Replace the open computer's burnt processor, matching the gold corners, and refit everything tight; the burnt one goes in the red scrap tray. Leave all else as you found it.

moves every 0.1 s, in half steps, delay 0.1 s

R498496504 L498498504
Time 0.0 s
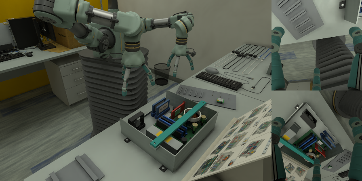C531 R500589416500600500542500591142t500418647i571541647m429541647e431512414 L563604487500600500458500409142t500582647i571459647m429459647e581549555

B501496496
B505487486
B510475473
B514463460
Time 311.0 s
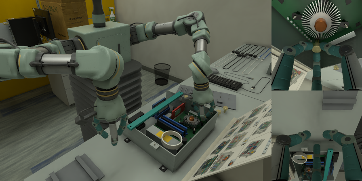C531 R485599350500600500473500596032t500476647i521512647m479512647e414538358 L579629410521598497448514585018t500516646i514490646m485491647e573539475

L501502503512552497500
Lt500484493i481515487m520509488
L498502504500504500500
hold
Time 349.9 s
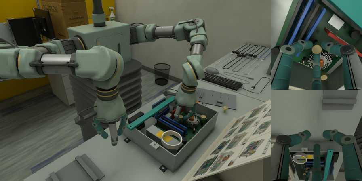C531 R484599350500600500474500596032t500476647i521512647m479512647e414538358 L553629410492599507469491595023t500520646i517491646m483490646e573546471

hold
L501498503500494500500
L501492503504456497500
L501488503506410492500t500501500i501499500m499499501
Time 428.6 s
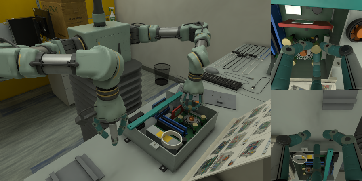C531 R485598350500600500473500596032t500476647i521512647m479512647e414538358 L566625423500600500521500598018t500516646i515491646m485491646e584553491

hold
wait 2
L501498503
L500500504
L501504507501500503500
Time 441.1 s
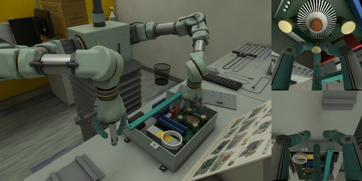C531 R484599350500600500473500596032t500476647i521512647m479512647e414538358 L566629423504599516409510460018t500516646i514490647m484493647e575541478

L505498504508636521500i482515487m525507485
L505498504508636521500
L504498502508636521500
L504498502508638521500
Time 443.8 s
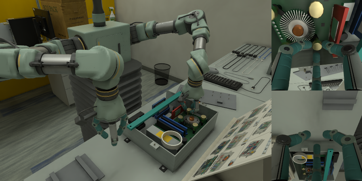C531 R484599350500600500474500596032t500476647i521512647m479512647e414538358 L566627423505599517402501519026t500521647i519490646m483489646e574538477

L500498504493364477500
L501498503493364477500
L501498503493364477500
L499498502493364477500
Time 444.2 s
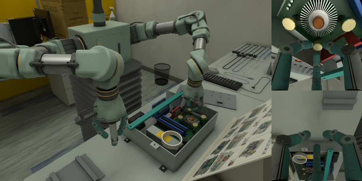C531 R485599350500600500473500596032t500476647i521512647m479512647e414538358 L567627423505598517420514442027t500522647i519490646m482489647e575539477

L498498504493364477500
L498498504493364477500
L500498504493364477500
L499498502492364479500
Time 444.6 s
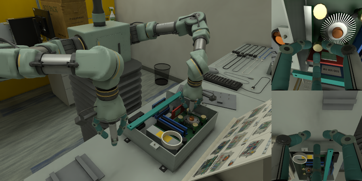C531 R485599350500600500474500596032t500476647i521512647m479512647e414538358 L566627423505598517489517402027t500522647i519490646m482489647e575540478

L501498503492364479500i500499501
L500498504493364477500
L500498504493364477500
L499498502493364477500
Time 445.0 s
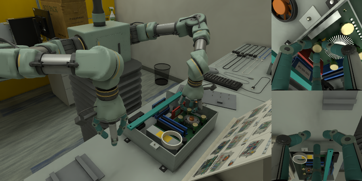C531 R485599350500600500474500596032t500476647i521512647m479512647e414538358 L566627423505599516565510425027t500522647i519489647m482489647e576542478

L499498502493362477500
L499498502495362478500e499508497
L501498503493364477500
L501498503493364477500
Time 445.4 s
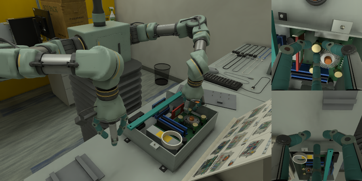C531 R485599350500600500474500596032t500476647i521512647m479512647e414538358 L566627423505598517600496496027t500522647i519489647m482489647e577544479

L498498504493364477500
L498500504492364479500
L498506504492364479500
L501510503493364477500
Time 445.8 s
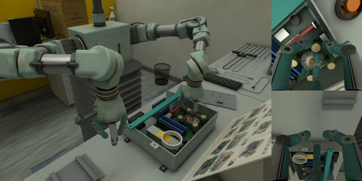C531 R484599350500600500474500596032t500476647i521512647m479512647e414538358 L566627423505599516570485570027t500522647i519489647m482489647e577546479

L501510503495388482500
L499504502496430489500
hold
hold
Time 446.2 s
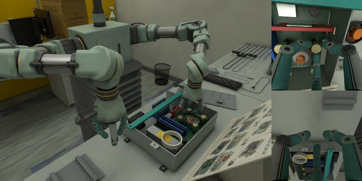C531 R485599350500600500474500596032t500476647i521512647m479512647e414538358 L566629423504599516517483597027t500522647i519489647m482489647e578549480

hold
hold
Lt500495500i495503500m504503500
hold
Lt500495500i495503500m505503500
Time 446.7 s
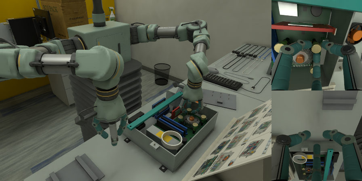C531 R485599350500600500474500596032t500476647i521512647m479512647e414538358 L566629423504599516516483597024t500519647i517490647m483490647e578550480

Lt500500499i500501499m505503500
Lt500496498i493504497m505503498
Lt500489495i485509492m512507493
Lt500487494i482510490m514508491
L500498504i483510491
L500498504501524503500
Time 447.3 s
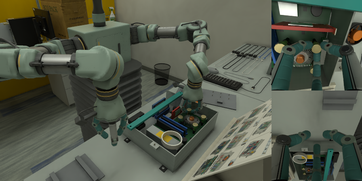C531 R485599350500600500474500596032t500476647i521512647m479512647e414538358 L566629423504599516516483597019t500518646i516491647m486492647e578550480

L500498504504568511500
L501498503505608518500
L501498503506628520500t500487495i483512490m516508491
L501498503505634522500t500486493i481514488m518509489
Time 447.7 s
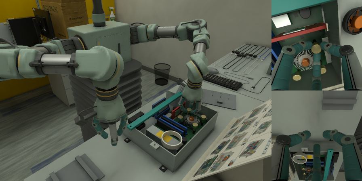C531 R484599350500600500474500596032t500476647i521512647m479512647e414538358 L566629423504599516555484582019t500517646i515490647m486492646e578549480

L500498504507636523500t500484492i478515486m519510488
L500498504507636523500t500490495i484512490m514507492
L500496504508636521500t500489495i482513489m515509492
L500496504505636522500t500488494i480515487m518510490
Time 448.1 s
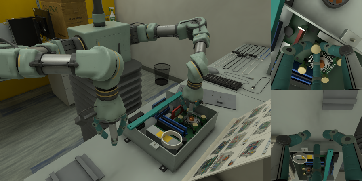C531 R484599350500600500474500596032t500476647i521512647m479512647e414538358 L566629423504599516598493516018t500516646i516489648m486492646e577546479

L500496504507636523500t500486493i478516485m520511488
L502498505507636523500
L502498505508636521500t500487494
L502496505508636521500
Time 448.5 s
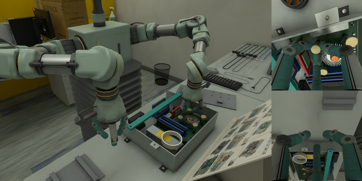C531 R484599350500600500474500596032t500476647i521512647m479512647e414538358 L566629423504599516579506439018t500515645i515489648m485492646e576544478

L502496505508636521500
L502498505507636523500
L504498506507636523500i479518485m523510487
L504498506508636521500
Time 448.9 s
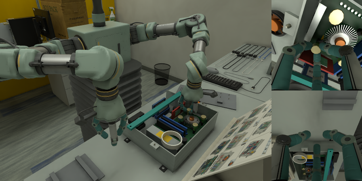C531 R484599350500600500474500596032t500476647i521512647m479512647e414538358 L566629423504599516510515402018t500515645i514489647m484492647e576543478

L504498506508636521500
L504498506508638521500t500488495i480518485m524509486
L505498504508638521500
L505498504508636521500
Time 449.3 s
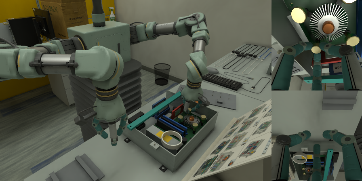C531 R484599350500600500474500596032t500476647i521512647m479512647e414538358 L566629423504599515433514427018t500515645i514490647m484492647e575541478

L505498504508636521500
L505498503508636521500
L505500503508636521500i480516486m524508485
L504500502508636521500
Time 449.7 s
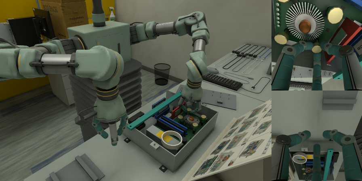C531 R485599350500600500473500596032t500476647i521512647m479512647e414538358 L566629423504599516400504499018t500517646i515491647m485493647e575540477

L503500504508636521500
L501500503508636521500t500485493i480514487m523507486
L501500503508638521500
L501498503505612518500
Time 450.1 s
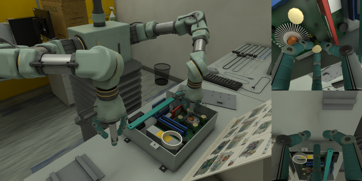C531 R485599350500600500473500596032t500476647i521512647m479512647e414538358 L566629423504599516431491572018t500518647i515492646m486493646e574539477

L501498503504570511500
hold
Lt500489495i485510492m515503492
hold
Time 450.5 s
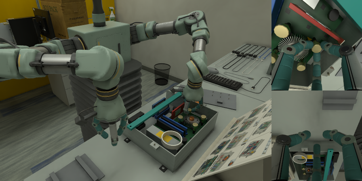C531 R485599350500600500474500596032t500476647i521512647m479512647e414538358 L566629423504599516466486593018t500518647i516492646m487493646e574539477

Li484509492m515504492
Lt500494498i492505497m508502497
Lt500499500i499500500m500501500
Lt500501500i501499500m499500500
Lt500503500i502499500m498499500
Lt500503499m498498499
hold
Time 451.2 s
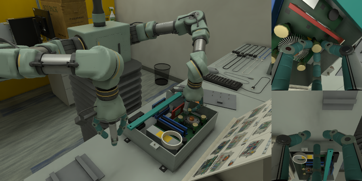C531 R484599350500600500474500596032t500476647i521512647m479512647e414538358 L566629423504599516466486593022t500520647i518491647m485492647e574539476

Li501499500m499499500
hold
L498496504497476496500
L498490504496432489500t500499500i499500500m499499500
